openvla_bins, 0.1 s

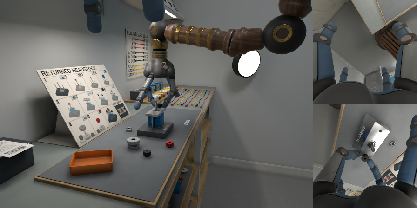R 13 -4 894, 0 97 22, -81 -13 57, 27, tips 0 -24 179, 142 0 160, 1 23 179, -143 0 161. L -112 -102 232, 0 97 22, 15 -22 96, 195, tips 0 110 179, 110 0 179, 0 -110 179, -110 0 179. Base. Camera 322, 0 -97 -23

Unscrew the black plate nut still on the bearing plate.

128 128 128 128 163 136 36 128 128 128 129 128 127 128 128 128 128 128 128 128 128 128 128 128 128 255 128 128 128 128 128 128 128 128 128 128 128 128 128 128 128
